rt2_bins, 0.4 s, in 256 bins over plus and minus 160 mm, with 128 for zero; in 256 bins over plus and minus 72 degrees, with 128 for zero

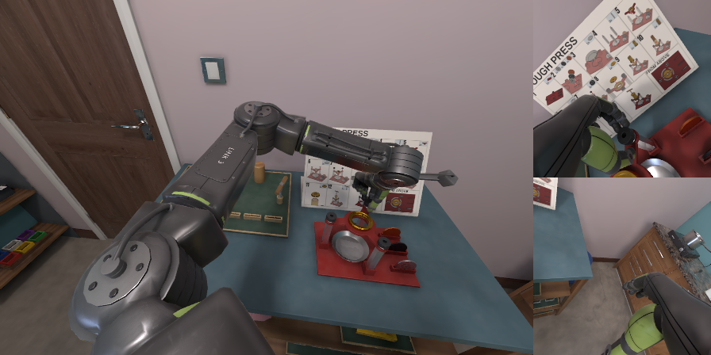R 423 -296 251, 0 0 -100, 100 0 0, 96, tips 15 -12 123, 21 106 124, 4 106 125, -13 107 122, -28 104 102. L 573 203 151, 0 -1 -100, -79 -62 0, 30, tips 15 -24 125, 24 -70 126, 6 -70 125, -10 -41 66, -21 -39 59. Base. Head 51 38. Camera 77 66 573, 50 61 -62, 77 -63 0

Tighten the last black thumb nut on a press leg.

0 128 128 128 128 128 128 0 128 128 128 128 128 128 128 128 128 128 128 128 128 128 128 129 128 127 129 128 210 174 128 128 128 128 128 128 128 128 128 128 128 128 128 128 128 128 128 128 128 128
